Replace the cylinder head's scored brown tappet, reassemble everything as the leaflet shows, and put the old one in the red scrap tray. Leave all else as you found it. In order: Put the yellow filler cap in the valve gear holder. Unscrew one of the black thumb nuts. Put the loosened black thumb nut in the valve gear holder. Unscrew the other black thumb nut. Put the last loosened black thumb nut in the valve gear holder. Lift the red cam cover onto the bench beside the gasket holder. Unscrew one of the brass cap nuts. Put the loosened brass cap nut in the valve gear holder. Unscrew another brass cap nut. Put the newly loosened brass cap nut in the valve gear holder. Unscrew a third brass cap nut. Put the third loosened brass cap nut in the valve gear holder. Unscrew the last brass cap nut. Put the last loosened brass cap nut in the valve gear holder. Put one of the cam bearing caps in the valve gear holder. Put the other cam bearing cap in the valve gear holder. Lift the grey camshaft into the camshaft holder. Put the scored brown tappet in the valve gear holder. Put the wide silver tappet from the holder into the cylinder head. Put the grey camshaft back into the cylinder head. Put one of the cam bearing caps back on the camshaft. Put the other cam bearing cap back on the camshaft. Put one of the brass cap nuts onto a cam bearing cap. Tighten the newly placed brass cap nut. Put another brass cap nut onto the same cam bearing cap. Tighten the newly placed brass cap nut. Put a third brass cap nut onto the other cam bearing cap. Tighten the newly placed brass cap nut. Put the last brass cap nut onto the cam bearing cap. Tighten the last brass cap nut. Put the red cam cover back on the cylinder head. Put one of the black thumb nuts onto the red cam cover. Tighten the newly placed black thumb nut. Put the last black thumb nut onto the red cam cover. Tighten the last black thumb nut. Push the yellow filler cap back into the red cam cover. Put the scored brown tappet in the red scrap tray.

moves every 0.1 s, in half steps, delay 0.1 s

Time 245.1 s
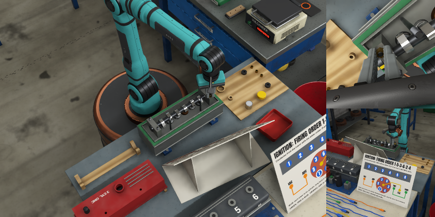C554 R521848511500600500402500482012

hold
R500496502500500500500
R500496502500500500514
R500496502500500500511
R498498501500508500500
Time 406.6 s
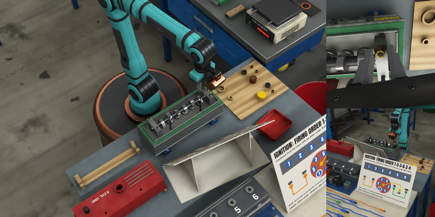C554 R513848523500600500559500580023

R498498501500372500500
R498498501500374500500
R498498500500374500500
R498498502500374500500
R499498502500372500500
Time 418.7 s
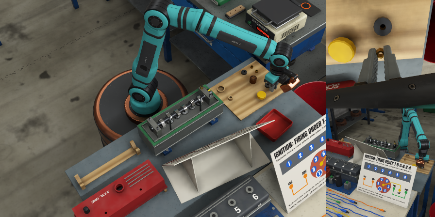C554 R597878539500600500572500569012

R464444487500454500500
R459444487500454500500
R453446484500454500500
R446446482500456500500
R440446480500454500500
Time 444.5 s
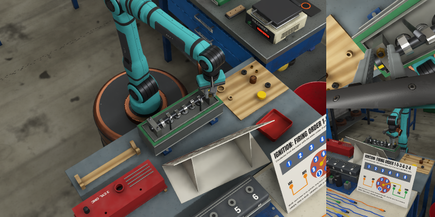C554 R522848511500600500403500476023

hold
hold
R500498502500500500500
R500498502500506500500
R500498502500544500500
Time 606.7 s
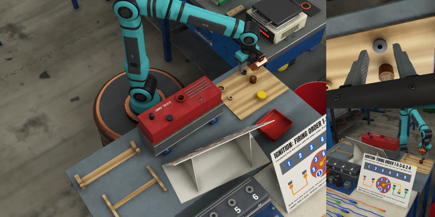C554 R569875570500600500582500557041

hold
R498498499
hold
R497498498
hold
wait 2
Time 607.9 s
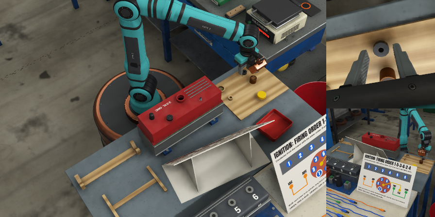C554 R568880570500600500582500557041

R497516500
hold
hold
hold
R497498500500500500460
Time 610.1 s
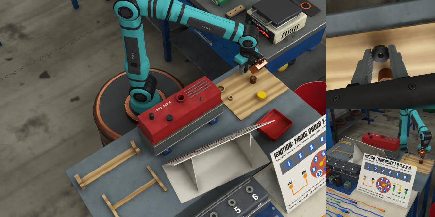C554 R567877569500600500574500567026

R470430468500458500500
R462428459500456500500
R455428449500458500500
R449428443500458500500
R443430437500458500500
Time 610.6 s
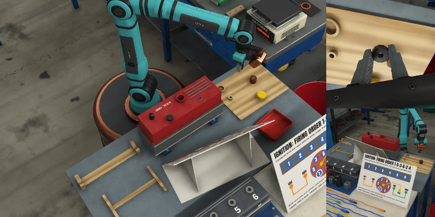C554 R559861559500600500548500588026

R438430431500456500500
R435430426498456501500
R433432423498456501500
R431434420498458501500
R429440419498458500500
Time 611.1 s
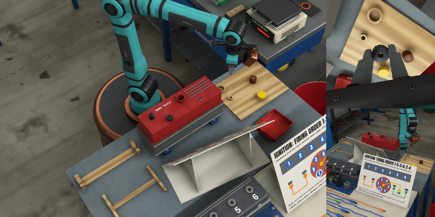C554 R546847544500600500518500598026

R429442418498458500500
R429446418498456500500
R429450419500456502500
R430456422500456502500
R433460425498458502500
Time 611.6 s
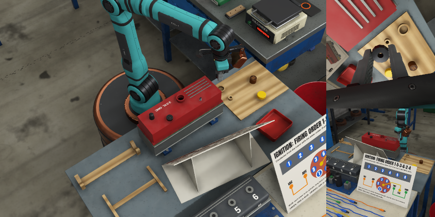C554 R529834524501600501480499598026

R437466428498458502500
R440472432498458501500
R446482437499456502500
R450490444499456502500
R457498451499458502500
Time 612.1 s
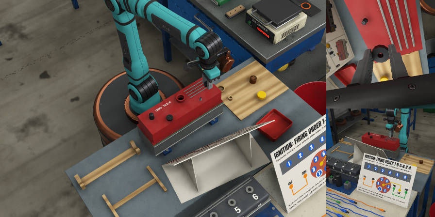C554 R517829510500600500451500587026

R464506459499458502500
R475514470500458500500
R482522481500460500500
R488526489500470500500
R493528496499480501500
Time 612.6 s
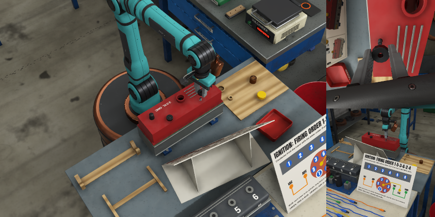C554 R510832502500600500424500566026

R497520500
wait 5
R500496503
hold
hold
hold
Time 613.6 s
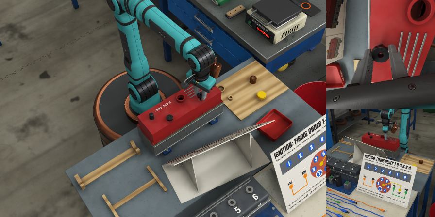C554 R510835501500600500422500562026

R501500502
R501504502
R502508503
R500510503
R500510503
R498510501
R498510501
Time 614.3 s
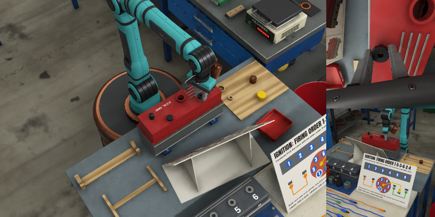C554 R511837502500600500422500562026

R498512501
R500510503
R500506503
hold
hold
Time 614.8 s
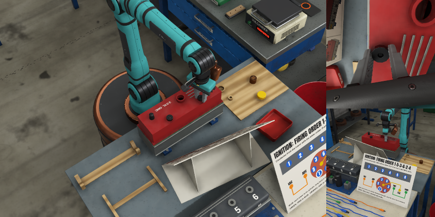C554 R511840502499600500422500562026

R500500503499542498500
R500500503499586498500
R500500503500618497500
R499500502501624498500
R499500502501624498500
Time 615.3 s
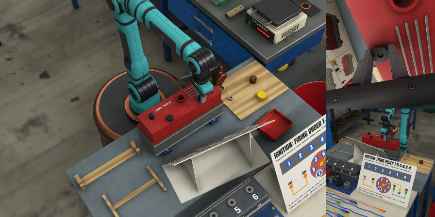C554 R511840502500600500473500596026

R499500502500624500500
R500500502500624500500
R500500502500624500500
R499500503500624500500
R499500503500626500500
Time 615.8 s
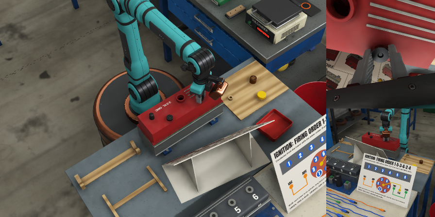C554 R511840501500600500556500583026

R500500503500626500500
R499500504500624500500
R500500504500624500500
R501500504500624500500
R500500504500624500500
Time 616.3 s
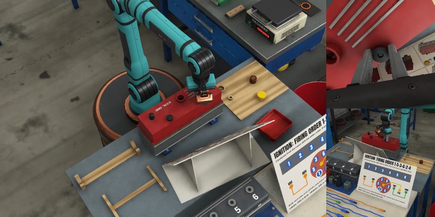C554 R511840501500600500599500489026

R500500504500624500500
R501500504500626500500
R500500504502626499500
R501500504502624499500
R500500503501624498500
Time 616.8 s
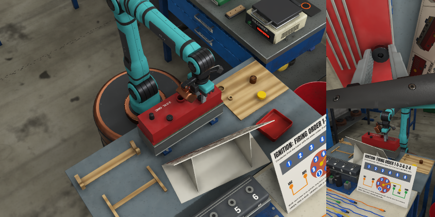C554 R511840501500600500554500416026

R499500502500624500500
R499500502500624500500
R500500504502624500500
R498500504502616500500
R499500504500580500500
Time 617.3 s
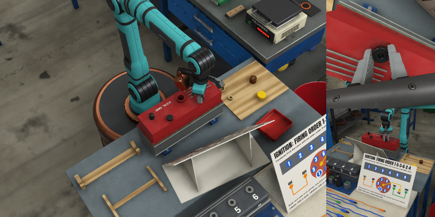C554 R511840501500600500452500412025

hold
R500500503502510499500
hold
hold
R500500503500500500514
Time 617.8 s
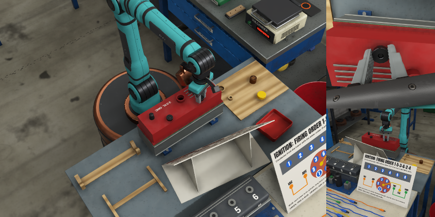C554 R511840501500600500438500421025

R500500503500500500512
hold
hold
R498498501500492500500
R500498503500454500500
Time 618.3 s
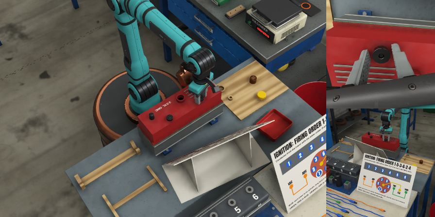C554 R511840502500600500439500421037

R500498503500410500500
R499498503500380500500
R498498501500372500500
R498498500500370500500
R498496502500370500500
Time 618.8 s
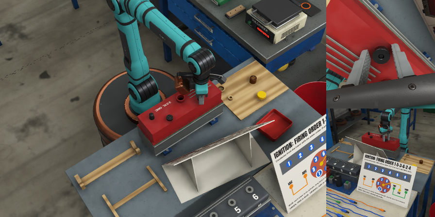C554 R511840502500600500509500400037

R498496502500370500500
R498498504498370499500
R499498502498370499500
R499498501500370500500
R498498501500372500500
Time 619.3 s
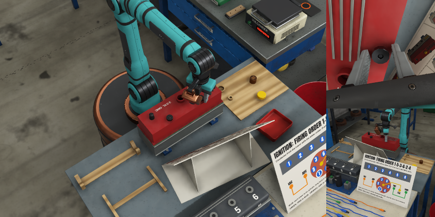C554 R511840502500600500590500457037

R499498503500372500500
R498498502500370498500
R498496502498370500500
R499498502498370499500
R499498502500370500500
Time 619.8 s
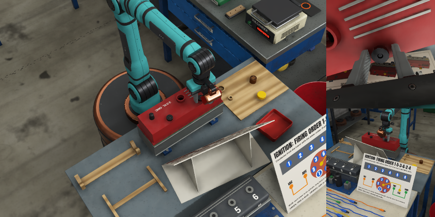C554 R511840502500600500584500555037

R499498502500370500500
R498498501500372500500
R498496501500372500500
R499498502500370500500
R500498500500370500500
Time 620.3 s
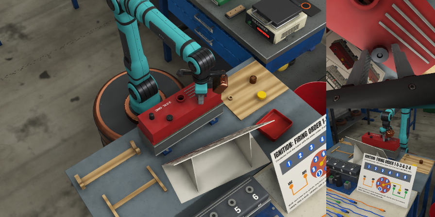C554 R511840502500600500496500600037

R500498502500370500500
R499498502500370500500
R499498502500370500500
R499498501500372500500
R498498501501372502500
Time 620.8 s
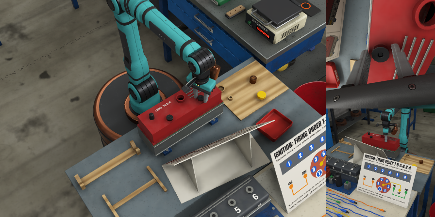C554 R511840502501600500412501548037

R498498501501370502500
R498498502500378500500
R498496502500416500500
hold
hold
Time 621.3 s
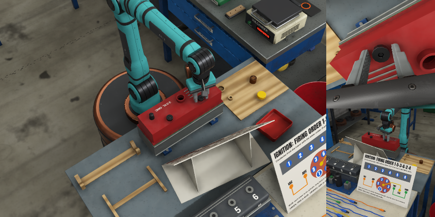C554 R511840502500600500407500464037

R499498502500498500463
R499498502
hold
hold
R501498503500508500500
R501498503500546500500
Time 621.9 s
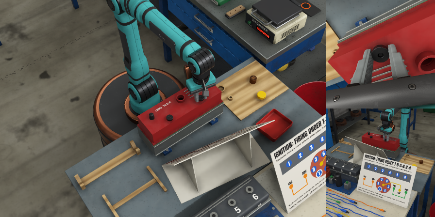C554 R511840502500600500407500462027

R501498503500590500500
R499498502500620500500
R500498502500628500500
R500498502500630500500
R501498502500630500500
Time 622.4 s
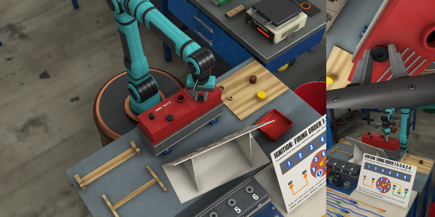C554 R511840502500600500407500536027

R501498502500630500500
R500498503500630500500
R500498503500630500500
R499498502500630500500
R499498502500630500500
